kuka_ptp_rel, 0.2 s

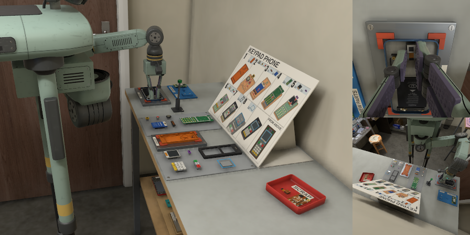R joints -99 102 73 116 72 99 78, 549 257 882, 0 0 -100, -99 16 0, 12. Torso joints 558. Base. Camera 26 -1025 1420, 40 81 -42, 90 -43 3

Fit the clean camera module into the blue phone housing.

PTP_REL {A1 -0.01, A2 0.08, A3 -0.13, A4 -0.04, A5 -0.12, A6 0.08, A7 0.00}
GRIP(26.4)
